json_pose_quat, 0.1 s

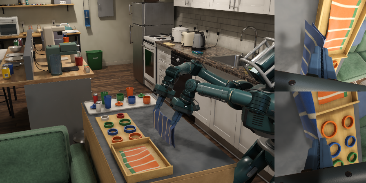R 584 -202 196, 45 7 -89, 89 1 45, 2. L 577 6 192, 43 -8 -90, 90 1 43, 2. Base. Camera 1114 1222 811, -26 -91 -32, -96 29 -2
{"right": {"position": [0.584, -0.202, 0.196], "rotation": [0.139, 0.678, 0.698, 0.186], "gripper": 0.002}, "left": {"position": [0.577, 0.006, 0.192], "rotation": [0.185, 0.692, 0.686, 0.129], "gripper": 0.002}, "base": [0.000, 0.000, 0.000]}

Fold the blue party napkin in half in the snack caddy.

{"right": {"position": [0.598, -0.177, 0.198], "rotation": [0.156, 0.670, 0.697, 0.205]}, "left": {"position": [0.591, 0.029, 0.193], "rotation": [0.201, 0.686, 0.684, 0.148], "gripper": 0.003}}
